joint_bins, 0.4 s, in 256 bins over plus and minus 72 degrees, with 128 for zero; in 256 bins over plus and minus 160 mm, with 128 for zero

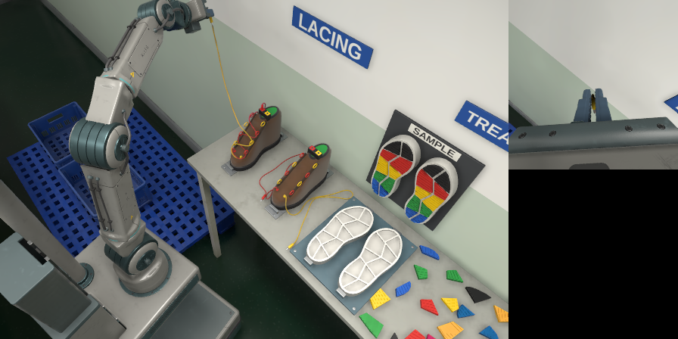R joints 1 4 24 78 -26 37 -5, 636 167 460, 90 10 -42, 32 -81 49, 7. Torso joints 357. Camera -97 -545 1034, 49 36 -79, 59 -80 0

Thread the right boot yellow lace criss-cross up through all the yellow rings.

133 126 127 152 132 121 89 0 128
